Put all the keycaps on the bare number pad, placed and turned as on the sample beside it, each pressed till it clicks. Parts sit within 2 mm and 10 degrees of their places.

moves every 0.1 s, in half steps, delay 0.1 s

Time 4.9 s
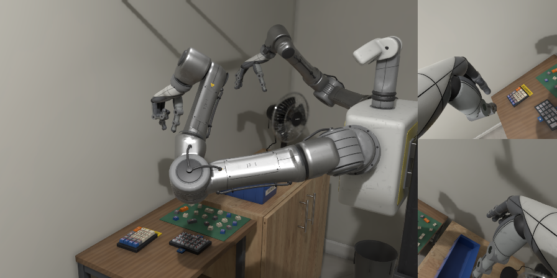C518 R544586699500600500418500557103t509490633i525612635m507613635r489613631e629593710 L470596585500600500582500443010t515468634i517431635m506453580r489456571e491609508

R503460498e497464499 L504460499e499462503
R503464498e497466499 L502462499e499466503
R502464499e497468499 L502464499e499468503
R502466499e496472498 L502468499e501472504
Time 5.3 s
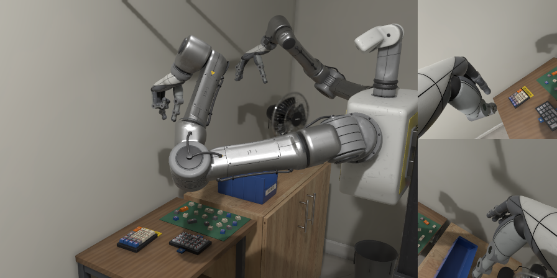C518 R544578699500600500418500558103t509490633i525612635m507613635r489613631e629585710 L471587585500600500582500443010t515468634i517431635m506453580r489456571e491600508

R502464499e497468499 L503464498e501468502
R503464498e500464500 L503462498e502464499
R503470498e500470500 L503468498e502468499
R503478498e497480499 L503478498e501480504
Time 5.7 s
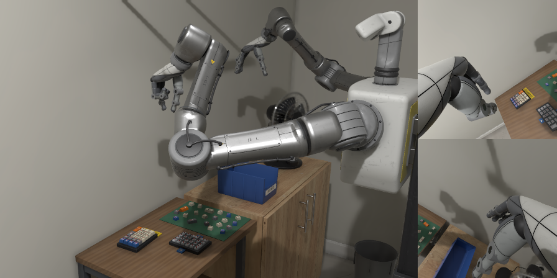C518 R544570699500600500418500557103t509490633i525612635m507613635r489613631e629577710 L471580585500600500582500443010t515468634i517431635m506453580r489456571e491593508

R502488499 L502488499e499490503
hold
hold
hold
